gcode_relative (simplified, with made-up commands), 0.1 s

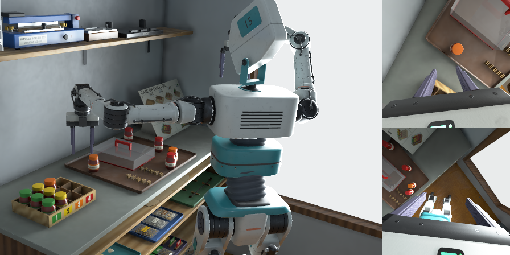R 436 -63 1278, 0 0 -100, 0 -100 0, 128. L 238 658 980, 0 1 -100, 6 -100 -1, 62. Base. Camera -1414 636 1679, 91 -25 -33, -23 -97 8

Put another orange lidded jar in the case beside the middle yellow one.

T2 G91 G1 X16.3 Y-11.8 Z-0.7
